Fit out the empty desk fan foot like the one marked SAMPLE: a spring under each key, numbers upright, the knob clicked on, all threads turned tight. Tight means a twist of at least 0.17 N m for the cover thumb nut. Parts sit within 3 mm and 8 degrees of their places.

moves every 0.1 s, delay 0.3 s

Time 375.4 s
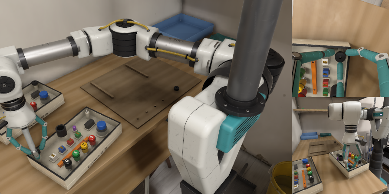C540 R415660374500600500447500585028t500479699i517510699m482510700e488587425

hold
R501499499500502500500t500504500i496498500m504497500
R501499499500504500500t500500501i496497500m500500499
R501499499500510500500t500502500i497498499m504497499
R501499499500528500500t500508497i489493495m512493495
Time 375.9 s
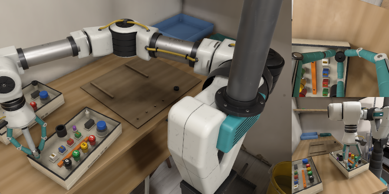C540 R415661374500600500448500585022t500482699i514509699m485509700e488587425

R501499499500548500500t500513495i484491493m518490493
R501499499500564500500m516490494
R500498499500571500500t500511496i483492494
R500498499500573500500
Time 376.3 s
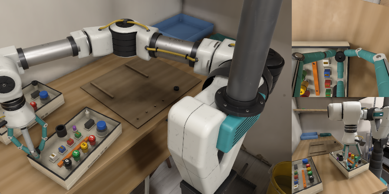C540 R415661374500600500462500593019t500484699i514507699m487508699e488587425

R500498499500573500500
R500498499501574501500
R500498499501574500500
R500498499501574500500
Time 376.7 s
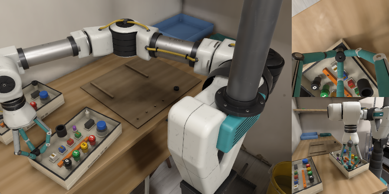C540 R415661374501600500537500593018t500484699i513507699m487508699e488587425

R500498500500574500500t500511496i483492493m517490493e500504501
R500498500500574501500t500510497i484492494m516491494
R501498500500574501500t500511496i483491493m517490493
R501498500500574500500t500513496i480490492m519489492
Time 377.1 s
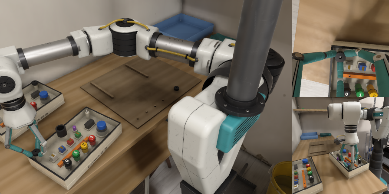C540 R415661374501600500593499538018t500484699i513508699m487508699e488587425

R501498500500574500500t500515495i478489491m522488491
R501498500500574500500i477488490m522487490
R501498500501570500500t500510497i484492494m516491494
R501498499501551500500t500511496i481491492m518489492
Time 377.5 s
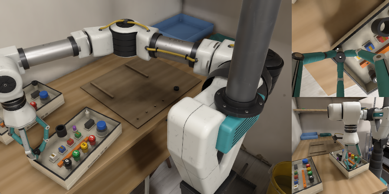C540 R415661374500600499591500459018t500485698i513508699m487508699e488587426

R501498499500529500500t500513495i479490491m520488491
R501498499500512500500t500515495i476489490m522486490
Rm521485491
Rm520485491
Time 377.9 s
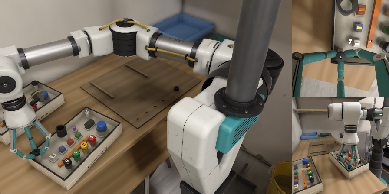C540 R415661374500600500544500410018t500485698i514507699m488509699e488587426

Ri475490490
R501498500500504500500
R501498500500511500500
R501498500500518500500
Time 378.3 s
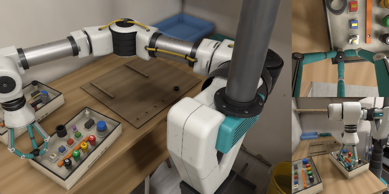C540 R415661374500600500538500408017t500485698i514507699m488508699e488587426

R502498500500522500500
R502498500500519500500i475491490
R502498500500513500500
Ri474492490m519484491
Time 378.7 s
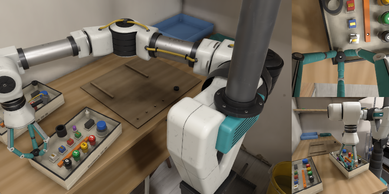C540 R415661374500600500527500404017t500485698i514507699m488508699e488587426

R501498499
hold
Ri473493489m519482490
hold
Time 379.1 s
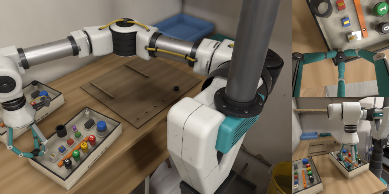C540 R415661374500600500513500401018t500485698i514507699m488510699e488587426

hold
hold
R502497499i473494490m518481491
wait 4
R500497499500506500500i474495490m520481490
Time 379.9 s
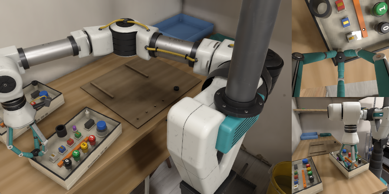C540 R415661374500600500513500401017t500485698i512507699m487509700e488587426

R500497499500511500500
R500498499501515500500
R500498499501516500500i473496489m519480489
R500498499501512500500
hold
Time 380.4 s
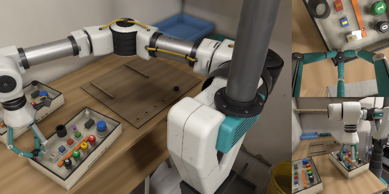C540 R415661374500600499507499400017t500485698i512506699m487509700e488587426

hold
Ri473498490m518479490
hold
hold
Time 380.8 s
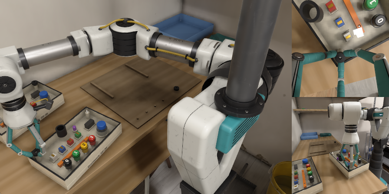C540 R415661374500600500495500400017t500485698i512506699m487509699e488587426

R500498500500500500500t500507498i486498496m509489496
R500498500500495500500t500499500i500499500m501500500
R500498500500477500500i501501500m499500500
R500498499500461500500t500498500m499500500
R501498499500462500500t500498500i501501500m498500500
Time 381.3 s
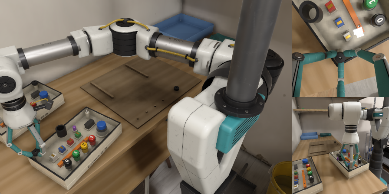C540 R415660374500600500495500400018t500485698i513506699m487509700e488587426

Rt500498500i501501500
R501499499i502500499m499501499
R501499499500497500500t500501500i501500499
Rt500501500
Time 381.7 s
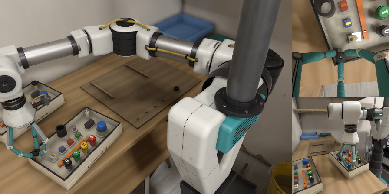C540 R415660374500600500529500404023t500482699i515508700m484510700e488587426

Rt500499500i501502500m498500500
hold
Rt500498501i502502501
R500500499
